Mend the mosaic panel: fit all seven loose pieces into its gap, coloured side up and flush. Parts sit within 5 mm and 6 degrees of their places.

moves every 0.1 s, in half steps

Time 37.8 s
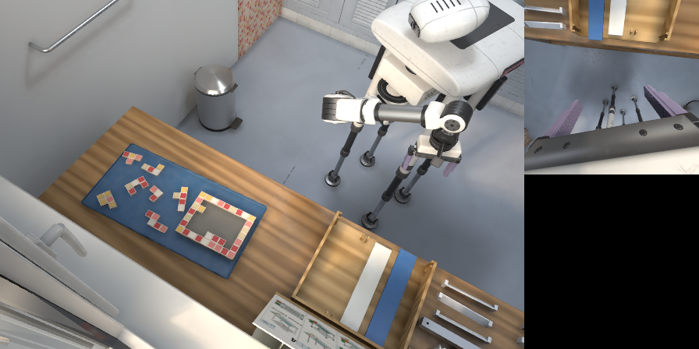C558 R637740407505600492402506520110e572729457

hold
R500496500
R500486500e500486500
R500472500e500470500
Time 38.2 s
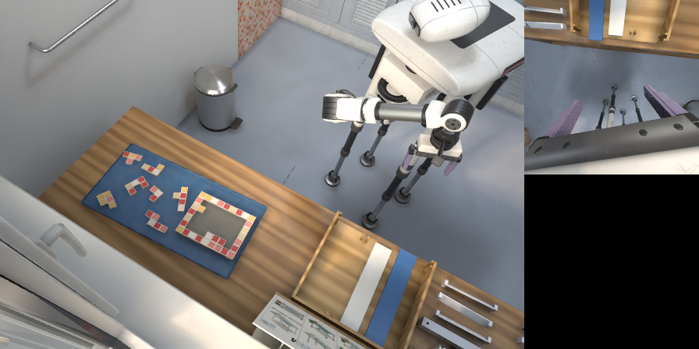C558 R637737407505600492402506520110e572728457

R500458500e500458500
R500450500e502452500
R500446500e504450501
R500452500e502454500
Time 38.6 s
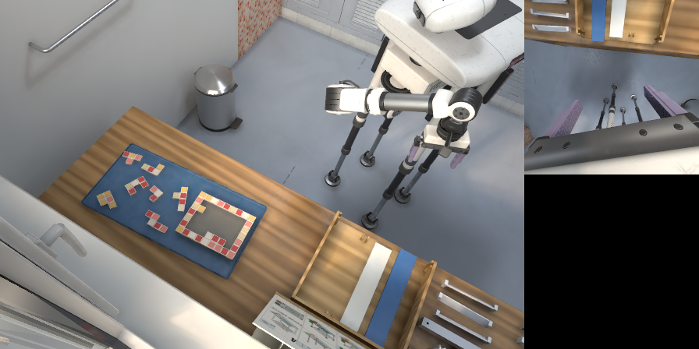C558 R637727407505600492402506520110e573718458

R500458500e500458500
R500460500e500460500
R500460500e500460500
R500460500e500460500
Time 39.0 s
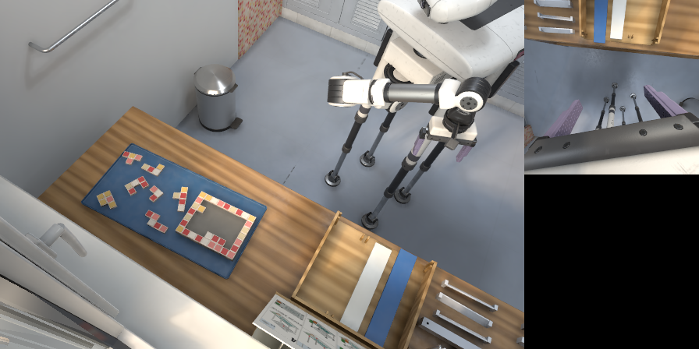C558 R637718407505600492402506520110e573710458

R500460500e500460500
R500462500e498462500
R500458500e500458500
R500458500e500458500
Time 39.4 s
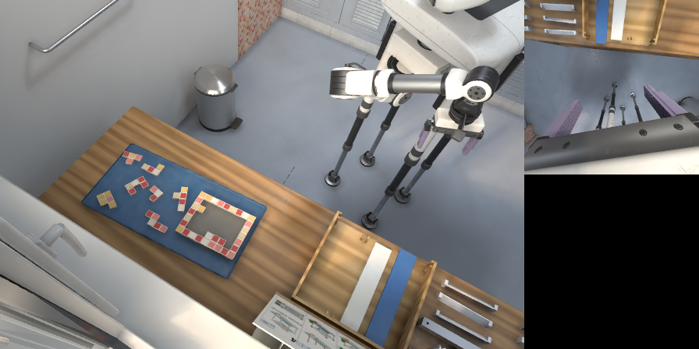C558 R637709407505600492402506520110e573701458

R500464500e498462500
R500476500e494468499
R500488500
hold
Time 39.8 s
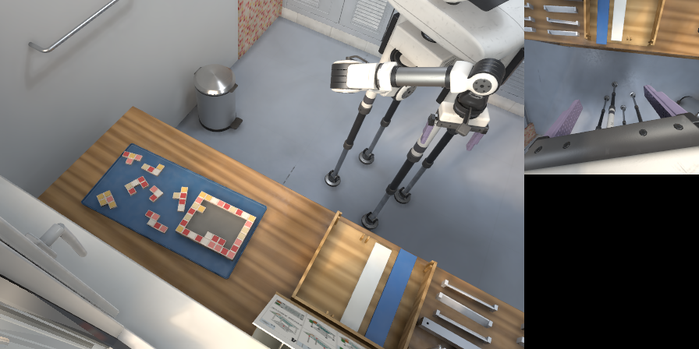C558 R637705407505600492402506520110e572694457

hold
R500498500
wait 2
B500499501
B501496504
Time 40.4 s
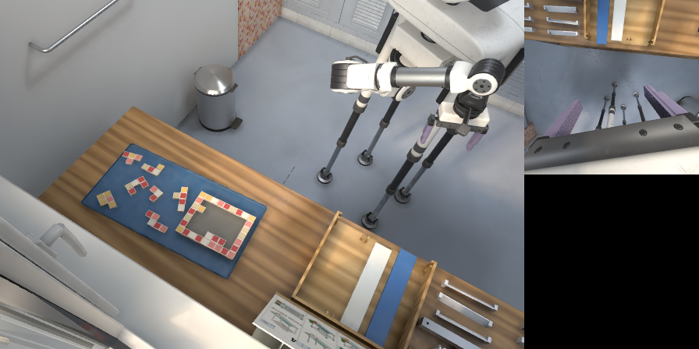C558 R637705407505600492402506520110e572695458

B503492508
B505488511
B506485514
B506482517
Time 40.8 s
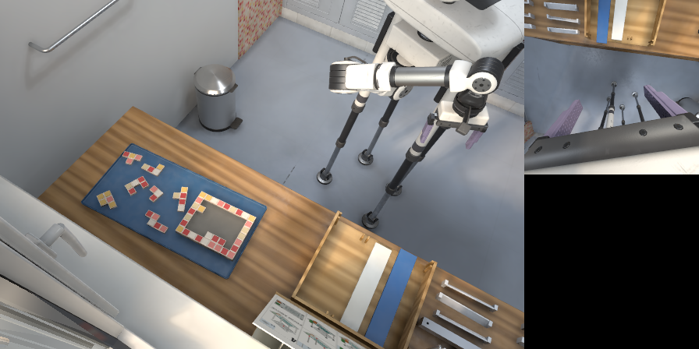C558 R637705408505600492402506517110e570695457

B507478520
B508475523
B510473525
B511470528
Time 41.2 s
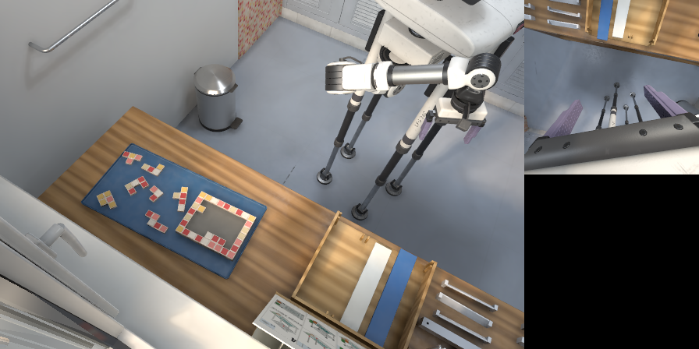C558 R637705412505600492401506510110e567695456

B512467530
B513465533
B514463535
B515461537
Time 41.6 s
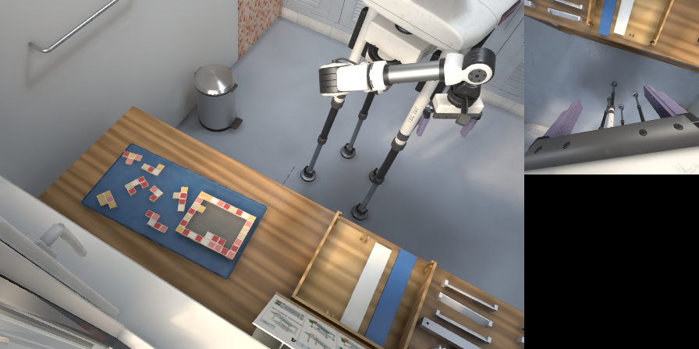C558 R636705417506600493400506501110e563695454

B515459538
B516458540
B516457541
B517456542
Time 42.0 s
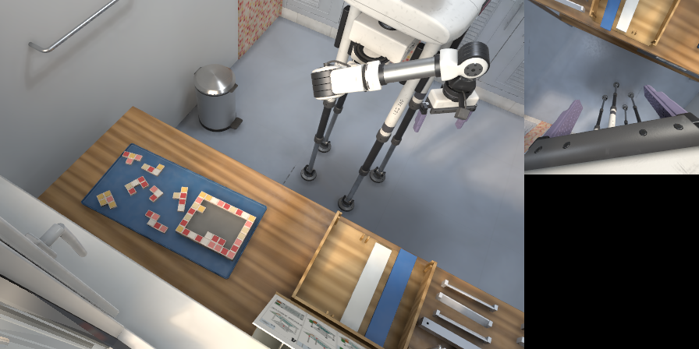C558 R634705422507600494401506489110e557695450

B517455543
B518454543
B518454543
B518454543
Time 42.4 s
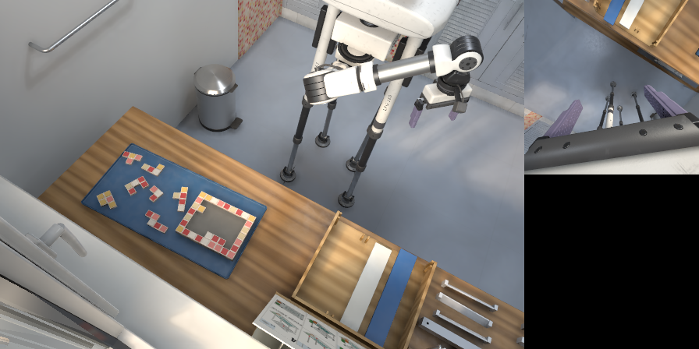C558 R632705428508600495403506477110e552695446

B517454544
B517455543
B517456542
B516457541
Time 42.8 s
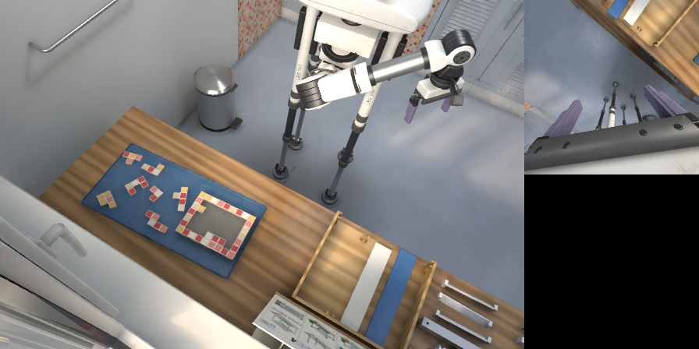C558 R629705433508600496407506465110e547695441

B515458540
B515459538
B515461536
B514464534
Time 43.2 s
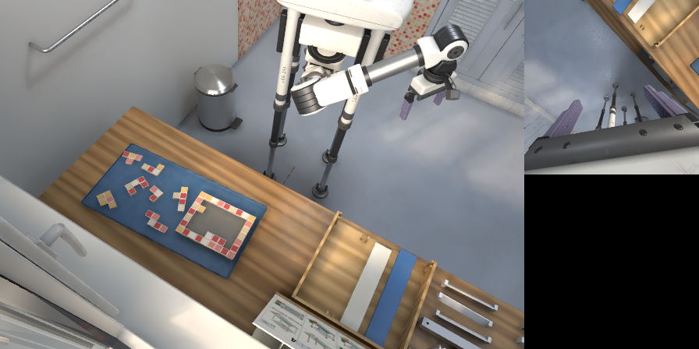C558 R625705438509600497411506454110e543695437

B513466532
B511468530
B510470528
B509473525
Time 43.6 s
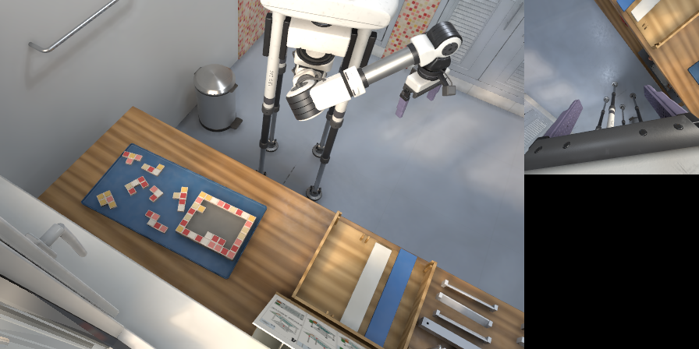C558 R622705441509600497416506447110e541695433

B509477522
B508480519
B506483516
B505486513
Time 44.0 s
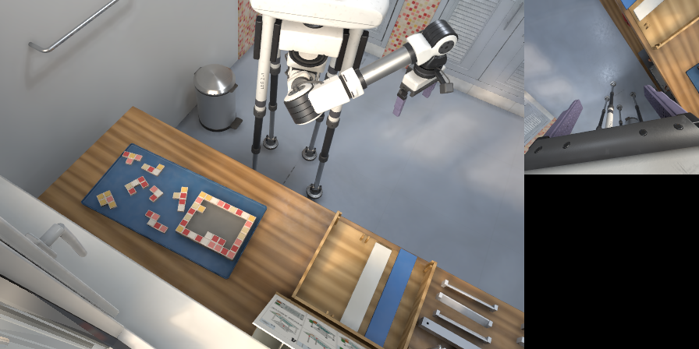C558 R620705443509600498419506442110e539695430

B504489510
B502493507
B501496504
hold
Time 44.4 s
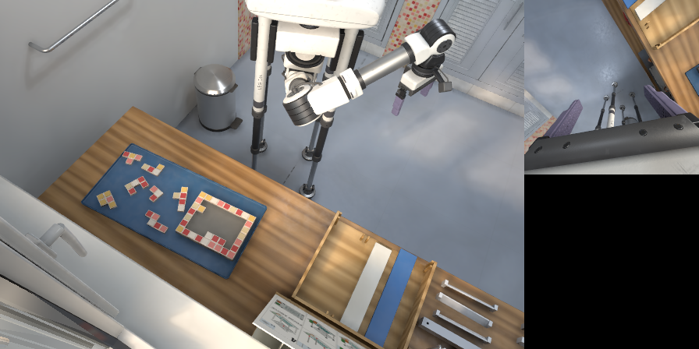C558 R620705444509600498420506440110e539695429

hold
hold
E493510
E478535
